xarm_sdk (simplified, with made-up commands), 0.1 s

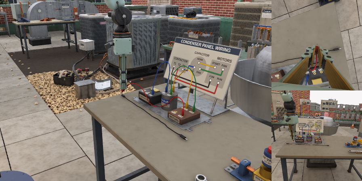R 707 -340 112, -3 -5 -100, 43 90 -6, 10. Base. Camera 105 -1343 535, 52 77 -36, 83 -56 -1
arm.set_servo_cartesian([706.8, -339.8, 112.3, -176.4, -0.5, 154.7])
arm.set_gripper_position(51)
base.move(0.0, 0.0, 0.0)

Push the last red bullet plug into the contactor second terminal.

arm.set_servo_cartesian([730.7, -350.8, 120.4, -176.1, 7.2, 160.0])
arm.set_gripper_position(0)
base.move(-0.1, 0.0, 0.0)
